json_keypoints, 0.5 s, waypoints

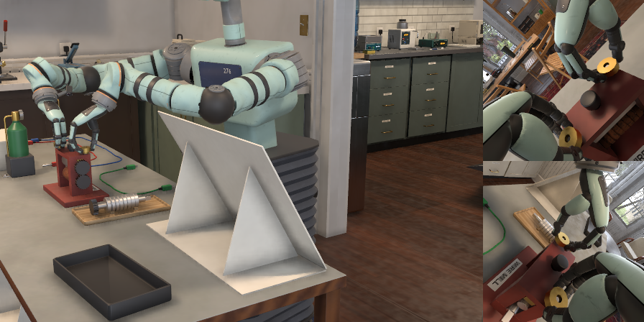R 577 -133 138, 0 -1 -100, 25 97 -1, 20, tips 14 23 104, 19 56 105, 4 55 104. L 558 -28 139, -1 -1 -100, -98 20 1, 20, tips 12 -23 104, 18 -56 105, 3 -55 105. Base. Camera 1356 1342 496, -68 -68 -25, -71 71 0
{"right": {"points": [576.9, -131.8, 258.0, 571.8, -152.6, 138.3, 581.8, -114.0, 137.8], "thumb": [14.1, 22.9, 103.9], "index": [19.0, 55.9, 105.1], "middle": [3.8, 54.9, 104.5]}, "left": {"points": [559.2, -26.6, 258.6, 538.8, -23.5, 138.7, 578.0, -31.6, 138.5], "thumb": [11.8, -23.0, 104.4], "index": [17.9, -56.2, 105.1], "middle": [2.9, -55.1, 105.0]}, "base": [0.0, 0.0, 0.000]}

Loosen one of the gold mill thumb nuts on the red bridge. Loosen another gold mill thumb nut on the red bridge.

{"right": {"points": [577.0, -131.7, 258.8, 584.0, -142.6, 138.9, 571.1, -121.2, 138.8], "thumb": [14.1, 41.0, 97.9], "index": [17.0, 41.9, 101.1], "middle": [4.1, 49.2, 102.5]}, "left": {"points": [561.1, -27.4, 259.5, 549.9, -34.9, 139.5, 571.6, -20.4, 139.4], "thumb": [14.0, -31.8, 102.5], "index": [17.7, -51.1, 104.0], "middle": [3.3, -53.2, 104.2]}}
